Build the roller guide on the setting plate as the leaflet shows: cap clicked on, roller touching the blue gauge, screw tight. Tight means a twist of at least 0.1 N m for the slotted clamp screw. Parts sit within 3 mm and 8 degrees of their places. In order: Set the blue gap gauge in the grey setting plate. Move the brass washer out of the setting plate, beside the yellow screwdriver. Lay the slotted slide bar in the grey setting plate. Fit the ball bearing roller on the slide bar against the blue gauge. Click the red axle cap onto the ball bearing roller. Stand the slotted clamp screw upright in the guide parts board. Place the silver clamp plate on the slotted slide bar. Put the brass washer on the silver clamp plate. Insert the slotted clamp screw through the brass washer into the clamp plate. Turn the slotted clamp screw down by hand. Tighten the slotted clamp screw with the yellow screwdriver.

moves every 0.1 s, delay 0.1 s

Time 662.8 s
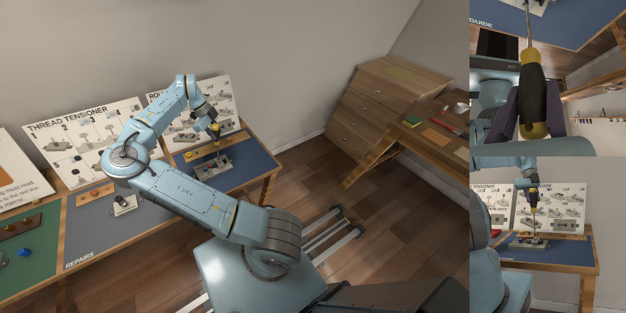C551 R482625378550584479539501592033e433588312

R500501500501499500500
R500503500
R500504500501499499500
R501504500501499499500
hold
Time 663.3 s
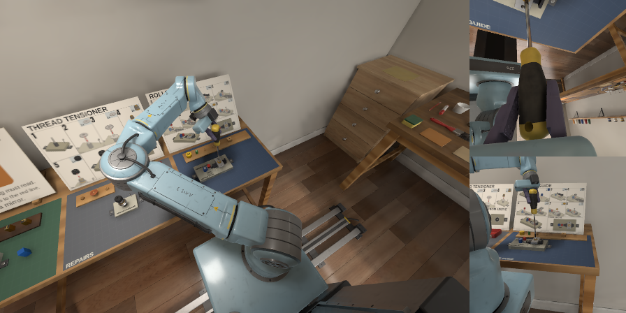C551 R482627378551584481537499593033e433590311

hold
hold
R500501500
R500502500
R499502500
R499502500
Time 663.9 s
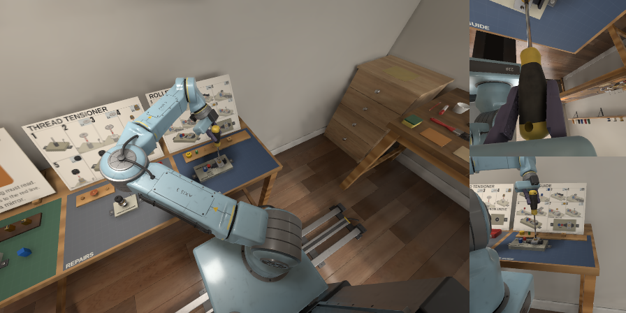C551 R482628378551584481537499593033e432590311

R500503500500501500500
R501503500500503501500
R501503500
hold
hold
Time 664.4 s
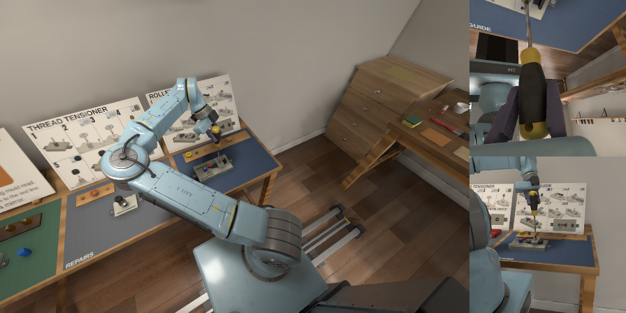C551 R482628378550584479540499592033e433590312

R500503499500508500500
R501503499500516500500
R502503499500518500500e508494515
R502503498500518500500
R501503497501518500500
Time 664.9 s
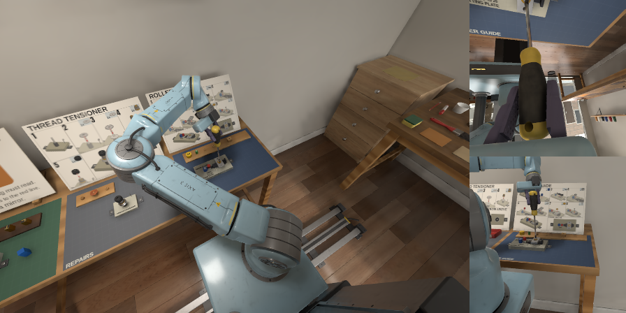C551 R483628378545584469558499581033e435587316

R501503498501519500500
R501503498500519500500
R501503498500518500500
R501503497501518500500e508493510
R501503497501519500500
